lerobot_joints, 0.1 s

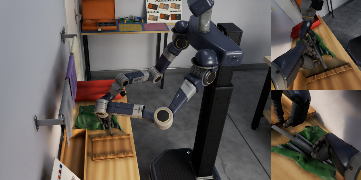R joints 9 33 -46 78 12 -62 26, 571 -4 29, 2 12 -99, 97 24 5, 12, tips 15 29 124, 21 57 125, 4 55 126, -13 54 121, -28 53 109. L joints 30 62 -66 53 91 -82 -66, 549 134 71, -16 -2 -99, -12 99 0, 8, tips 15 -35 125, 21 -58 125, 4 -58 125, -12 -59 122, -28 -61 109. Torso joints 594. Base. Camera 557 1322 1057, -11 -83 -54, -99 12 1
{"right_j1.pos": 9.3, "right_j2.pos": 32.6, "right_j3.pos": -45.6, "right_j4.pos": 77.7, "right_j5.pos": 12.4, "right_j6.pos": -61.7, "right_j7.pos": 25.7, "right_grip.pos": 12, "right_thumb_x.pos": 15.4, "right_thumb_y.pos": 29.0, "right_thumb_z.pos": 124.3, "right_index_x.pos": 21.2, "right_index_y.pos": 56.6, "right_index_z.pos": 124.9, "right_middle_x.pos": 3.8, "right_middle_y.pos": 55.2, "right_middle_z.pos": 125.7, "right_ring_x.pos": -12.7, "right_ring_y.pos": 53.8, "right_ring_z.pos": 121.5, "right_little_x.pos": -27.9, "right_little_y.pos": 53.1, "right_little_z.pos": 109.3, "left_j1.pos": 29.6, "left_j2.pos": 61.8, "left_j3.pos": -66.5, "left_j4.pos": 52.6, "left_j5.pos": 91.0, "left_j6.pos": -82.2, "left_j7.pos": -65.8, "left_grip.pos": 8, "left_thumb_x.pos": 14.6, "left_thumb_y.pos": -35.4, "left_thumb_z.pos": 124.5, "left_index_x.pos": 20.7, "left_index_y.pos": -58.3, "left_index_z.pos": 125.5, "left_middle_x.pos": 4.0, "left_middle_y.pos": -58.1, "left_middle_z.pos": 125.1, "left_ring_x.pos": -12.3, "left_ring_y.pos": -59.4, "left_ring_z.pos": 121.8, "left_little_x.pos": -27.9, "left_little_y.pos": -60.8, "left_little_z.pos": 109.2, "t1.pos": 593.7, "forward.pos": 0.0, "left.pos": 0.0, "turn_left.pos": 0.0}

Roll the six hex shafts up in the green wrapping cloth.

{"right_j1.pos": 9.3, "right_j2.pos": 32.6, "right_j3.pos": -45.6, "right_j4.pos": 77.7, "right_j5.pos": 12.4, "right_j6.pos": -61.7, "right_j7.pos": 25.7, "right_grip.pos": 0, "right_thumb_x.pos": 15.4, "right_thumb_y.pos": 40.2, "right_thumb_z.pos": 122.4, "right_index_x.pos": 21.2, "right_index_y.pos": 49.5, "right_index_z.pos": 124.0, "right_middle_x.pos": 3.8, "right_middle_y.pos": 56.6, "right_middle_z.pos": 124.5, "right_ring_x.pos": -12.7, "right_ring_y.pos": 51.2, "right_ring_z.pos": 121.5, "right_little_x.pos": -27.7, "right_little_y.pos": 52.3, "right_little_z.pos": 109.3, "left_j1.pos": 29.6, "left_j2.pos": 61.8, "left_j3.pos": -66.5, "left_j4.pos": 52.6, "left_j5.pos": 91.0, "left_j6.pos": -82.2, "left_j7.pos": -65.9, "left_grip.pos": 8, "left_thumb_x.pos": 14.7, "left_thumb_y.pos": -35.5, "left_thumb_z.pos": 124.6, "left_index_x.pos": 20.8, "left_index_y.pos": -58.6, "left_index_z.pos": 125.6, "left_middle_x.pos": 4.0, "left_middle_y.pos": -58.6, "left_middle_z.pos": 125.1, "left_ring_x.pos": -12.3, "left_ring_y.pos": -59.3, "left_ring_z.pos": 121.9, "left_little_x.pos": -27.0, "left_little_y.pos": -60.8, "left_little_z.pos": 109.2, "t1.pos": 593.7, "forward.pos": 0.0, "left.pos": 0.0, "turn_left.pos": 0.0}
